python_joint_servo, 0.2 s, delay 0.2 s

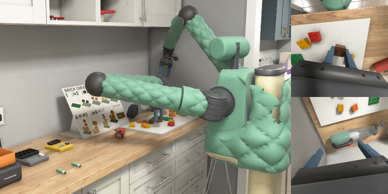R joints 147 -12 137 102 45 66 125, 731 -464 260, 11 13 -98, -1 99 13, 110. L joints 103 33 -96 134 98 -84 81, 496 14 68, 0 0 -100, 31 95 0, 30. Torso joints 564. Camera -546 1833 576, 52 -84 -18, -85 -53 0
right.servo_j([2.560, -0.212, 2.399, 1.774, 0.791, 1.145, 2.177])
right.gripper.move(0.110)
left.servo_j([1.791, 0.580, -1.678, 2.335, 1.707, -1.458, 1.418])
left.gripper.move(0.030)
torso.move(0.564)

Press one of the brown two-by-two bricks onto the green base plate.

right.servo_j([2.560, -0.213, 2.400, 1.776, 0.792, 1.144, 2.176])
left.servo_j([1.791, 0.386, -1.674, 2.179, 1.714, -1.445, 1.597])
left.gripper.move(0.023)
